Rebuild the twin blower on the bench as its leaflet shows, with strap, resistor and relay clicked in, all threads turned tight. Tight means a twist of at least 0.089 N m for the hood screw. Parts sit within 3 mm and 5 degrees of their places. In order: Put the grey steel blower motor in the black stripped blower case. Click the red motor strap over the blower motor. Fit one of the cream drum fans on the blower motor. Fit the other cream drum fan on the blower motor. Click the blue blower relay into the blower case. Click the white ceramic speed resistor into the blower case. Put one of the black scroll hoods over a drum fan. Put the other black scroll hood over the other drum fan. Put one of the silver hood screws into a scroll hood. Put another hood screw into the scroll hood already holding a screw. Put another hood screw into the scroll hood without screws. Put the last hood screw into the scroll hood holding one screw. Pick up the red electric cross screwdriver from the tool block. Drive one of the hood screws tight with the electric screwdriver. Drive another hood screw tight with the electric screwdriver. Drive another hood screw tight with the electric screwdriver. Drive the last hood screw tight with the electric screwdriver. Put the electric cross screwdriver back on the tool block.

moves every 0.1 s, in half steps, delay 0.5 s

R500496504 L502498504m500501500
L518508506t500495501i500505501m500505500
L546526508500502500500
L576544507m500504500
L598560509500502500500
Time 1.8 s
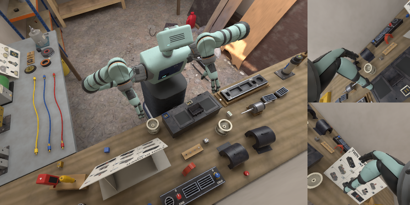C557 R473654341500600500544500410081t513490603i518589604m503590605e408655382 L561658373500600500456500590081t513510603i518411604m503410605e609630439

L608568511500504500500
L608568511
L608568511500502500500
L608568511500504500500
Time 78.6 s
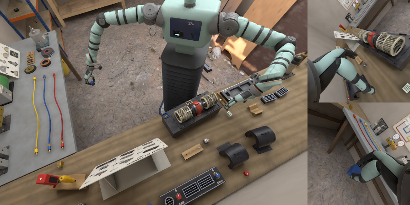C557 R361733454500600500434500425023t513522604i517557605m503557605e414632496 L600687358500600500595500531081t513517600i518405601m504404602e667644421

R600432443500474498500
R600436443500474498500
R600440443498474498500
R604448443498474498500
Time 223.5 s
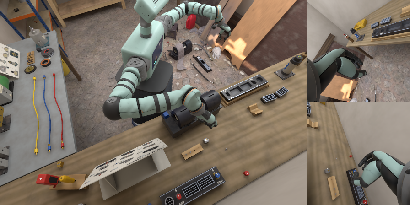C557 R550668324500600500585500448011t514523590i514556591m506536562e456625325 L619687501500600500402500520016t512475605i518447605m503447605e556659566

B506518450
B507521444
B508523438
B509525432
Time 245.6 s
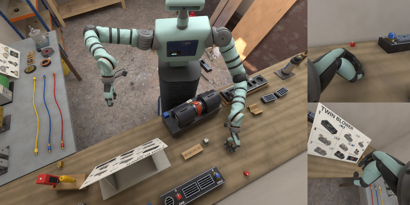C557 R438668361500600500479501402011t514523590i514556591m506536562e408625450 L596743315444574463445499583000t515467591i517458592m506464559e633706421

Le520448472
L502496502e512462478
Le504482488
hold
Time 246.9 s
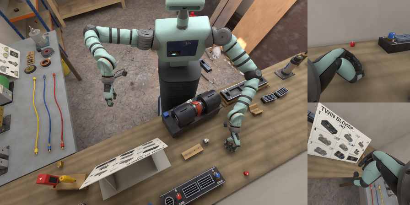C557 R438668361500600500479500402011t514523590i514556591m506536562e408625450 L596744315445575464444500583000t514467590i517457591m506464557e643689412

L496498500522502468500
L496500500522502468500
L496502500520502468500
L494502500518502470500
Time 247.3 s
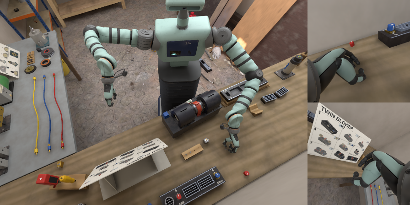C557 R438668361500600500479501402011t514523590i514556591m506536562e408625450 L595743315463590476446500584008t514475591i515446592m506464562e639684405

L496502502516502476500
L498500502512500482500
L500500502506500490500
hold
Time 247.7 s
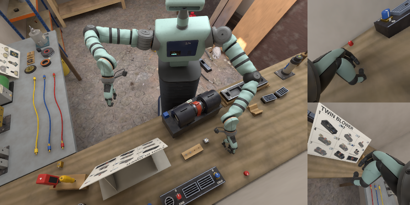C557 R438668361500600500479500402011t514523590i514556591m506536562e408625450 L595744315486599491448500585008t514475591i515446592m506464562e632681398

hold
hold
L500496502
hold
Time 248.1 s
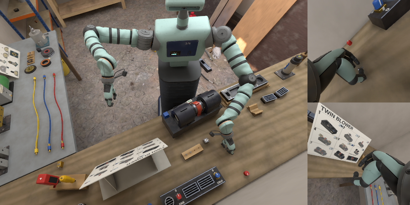C557 R438668361500600500479501402011t514523590i514556591m506536562e408625450 L595745316500600500449500586008t514475591i515446592m506464562e626680395

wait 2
L502500502500496500500
L502504504500494500500
L500504504500492500500
L500504504500492500500
hold
L502500502
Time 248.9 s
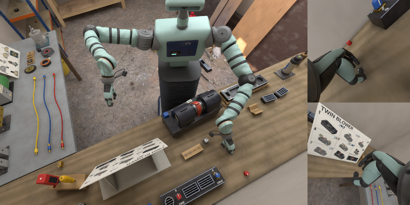C557 R438668361500600500479501402011t514523590i514556591m506536562e408625450 L595745316500600500449500586008t514475591i515446592m506464562e625680395

hold
hold
hold
hold
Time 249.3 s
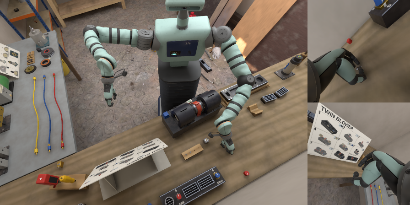C557 R438668361500600500479501402011t514523590i514556591m506536562e408625450 L594747316500600500444500583008t514475591i515446592m506464562e623681394

hold
L502496502500508500500t500495500i500505500e504492498
L502496502500514500500
L504496502500510500500i501506500
Li501506500
Lt500498500i501506500
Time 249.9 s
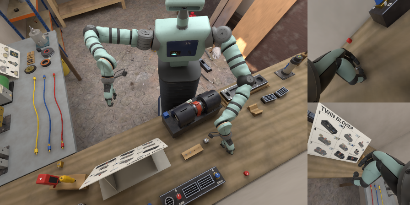C557 R438668361500600500479501402011t514523590i514556591m506536562e408625450 L595747316500600500444500583008t514475591i515446592m506464562e623681394

Lt500498500i500505499
Lt500497500i500504499
Lt500496500
Lt500500499i500501499
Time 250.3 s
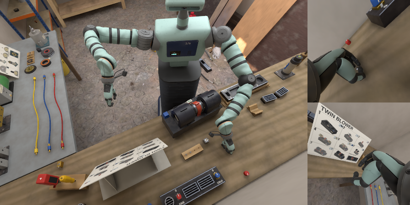C557 R438668361500600500479501402011t514523590i514556591m506536562e408625450 L595747316500600500450500586001t514471591i515451592m506464562e625680395

L500498504t501498498i501503498m500500499
Lt501497497i501504497m500500497
Li501504498
Lm500500497
